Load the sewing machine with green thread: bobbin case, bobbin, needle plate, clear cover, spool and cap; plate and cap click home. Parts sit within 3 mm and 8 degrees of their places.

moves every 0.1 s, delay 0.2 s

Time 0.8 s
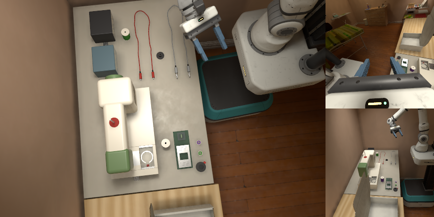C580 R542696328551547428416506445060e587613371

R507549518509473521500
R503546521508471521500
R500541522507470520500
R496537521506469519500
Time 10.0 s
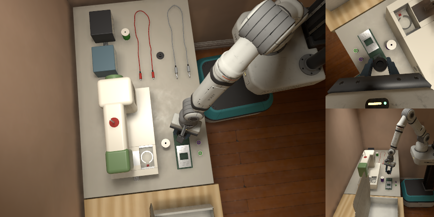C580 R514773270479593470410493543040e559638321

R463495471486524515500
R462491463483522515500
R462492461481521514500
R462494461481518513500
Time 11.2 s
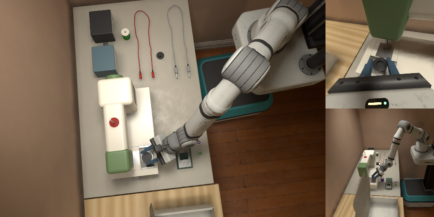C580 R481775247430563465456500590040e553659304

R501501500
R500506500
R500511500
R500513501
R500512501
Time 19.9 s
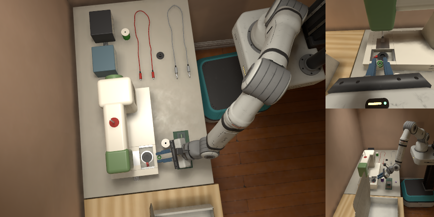C580 R492773247419556484480500598019e563660296

R488507500
R495505500
R498503500
hold
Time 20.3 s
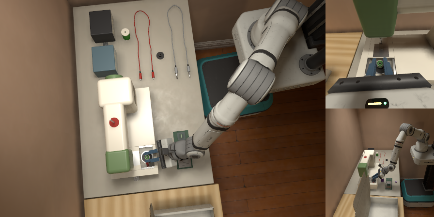C580 R482776247419556483480500598019e557664297

hold
hold
R501503500
R501506500
R501508500
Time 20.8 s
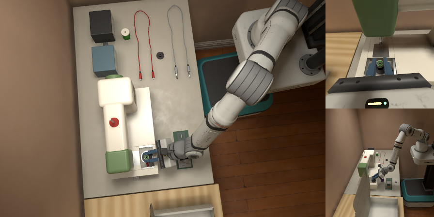C580 R481777247419556483480500598019e556666297

R501507500
R501507500
R500506500
R500505500
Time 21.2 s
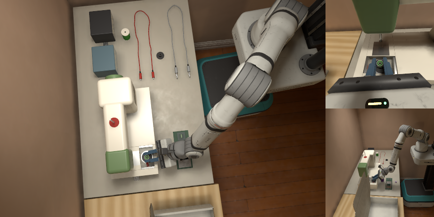C580 R481780247419556483480500598019e556667296

R500504500
R500504500
R500504500
hold
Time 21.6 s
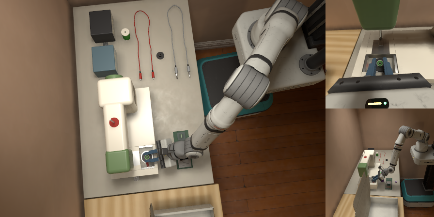C580 R481782247419556483480500598019e556669295

hold
R500501500500500500509
hold
hold
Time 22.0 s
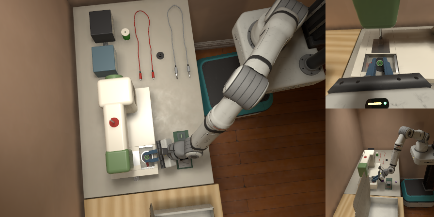C580 R481783247419556483480500598019e555670295

hold
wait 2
R505497502
R512493503
R523484504
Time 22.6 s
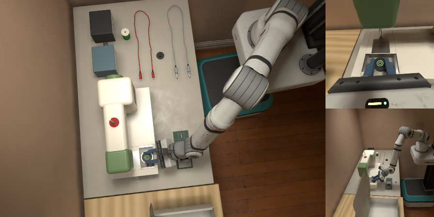C580 R481783247419555483480501598028e555670295

R534478505501501499540
R544477505501502499540
R549482504500503500540
R551495501500504500540
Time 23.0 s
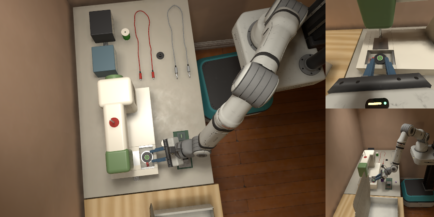C580 R491777249419556484480500598028e561663296

R551509499501504499540
R545522498501504499540
R537530498500503500540
R525530498500502500537
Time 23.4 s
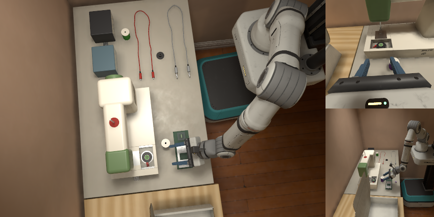C580 R514776250419557488486500599068e577659290

R514525498
R506515499
R502508500
hold
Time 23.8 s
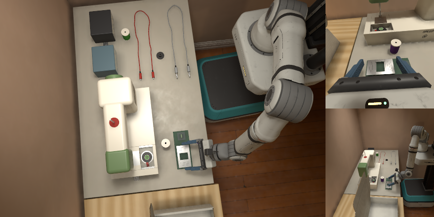C580 R524787249418557490488500599100e581666285

hold
hold
hold
R497505499500501500495
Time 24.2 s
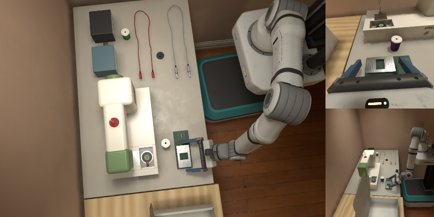C580 R524789249418557490488500599110e581668284

R494510499
R494512499
R497510500
R499507500
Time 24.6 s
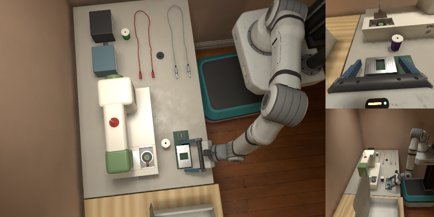C580 R522791248418557491489500599105e580670283

R500504500
R500502500
hold
hold
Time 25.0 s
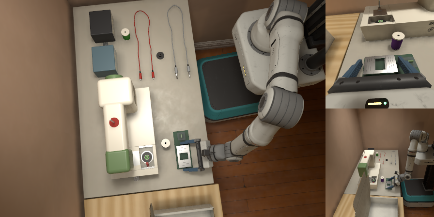C580 R522794248418557491489500599105e579673282

R500500500500501500489
hold
hold
hold
hold
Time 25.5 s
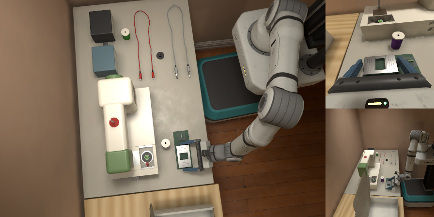C580 R522794248418557492490500599099e579673282

hold
R500494500500500500493
R501487500
R503474501500500500493
R504464502
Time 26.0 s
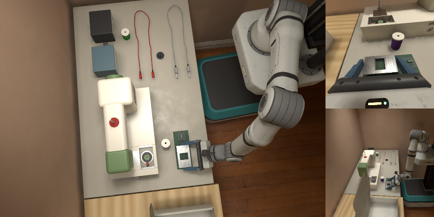C580 R522792248418557492490500599096e579671283

R499459502
R490459502500500500500
R477467501
R467477501
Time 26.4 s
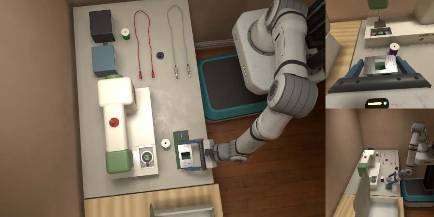C580 R521776249418557492489500599096e581658290

R457489500
R451497498
R450506498
R453512497
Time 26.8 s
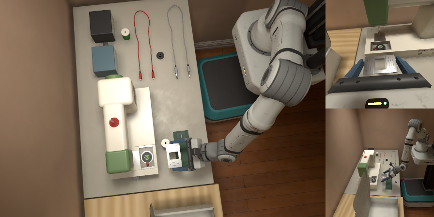C580 R507770249419557492490500599096e575654294

R462514497
R471513498
R481510499
R489507500
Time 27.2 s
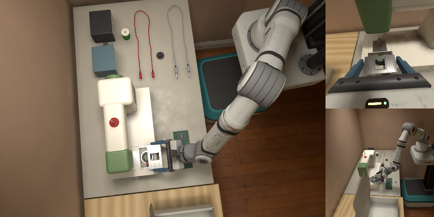C580 R487775248418557492490500599096e561663295

R495505499
hold
hold
hold
